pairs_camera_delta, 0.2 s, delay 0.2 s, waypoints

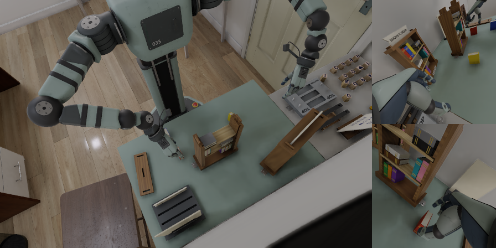R -33 104 867, 35 29 89, 48 76 -44, 38, tips 13 5 104, 13 74 105, 5 37 63, -8 34 55. L 409 -142 878, -22 41 88, 13 -89 45, 37, tips 13 -5 105, 13 -74 106, 5 -36 62, -8 -34 55. Base. Camera 891, -9 -45 -89

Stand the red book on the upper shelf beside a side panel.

R: position x=-1 y=+0 z=-1 rotation rx=+0.0 ry=-0.3 rz=-0.6 grip=-1 thumb thumb_x=+0 thumb_y=+0 thumb_z=+0 index index_x=+0 index_y=+0 index_z=+0 middle middle_x=+0 middle_y=+0 middle_z=+0 ring ring_x=+0 ring_y=+0 ring_z=+0 | L: position x=-1 y=+0 z=-1 rotation rx=-0.4 ry=-0.6 rz=-0.2 grip=-1 thumb thumb_x=-1 thumb_y=+1 thumb_z=+0 middle middle_x=+0 middle_y=+0 middle_z=-1 ring ring_x=+0 ring_y=+0 ring_z=+0 | base forward=+0 left=-1 turn_left=+0.0
